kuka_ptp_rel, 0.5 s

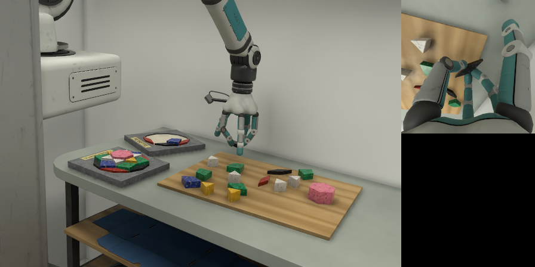R joints 15 65 69 0 46 35, 696 -165 62, 0 0 -100, 65 -76 0, 15, tips 0 -16 146, 91 -30 144, 8 12 146, -8 12 146, -90 -29 145. Torso joints 842. Base. Camera -445 -509 416, 89 36 -27, 39 -92 7

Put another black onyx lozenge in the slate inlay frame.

PTP_REL {A1 -10.14, A2 3.45, A3 -7.15, A4 -0.19, A5 3.62, A6 2.21}
GRIP(0.5)
SET_index({index_x -2.5, index_y 1.1, index_z 1.1})
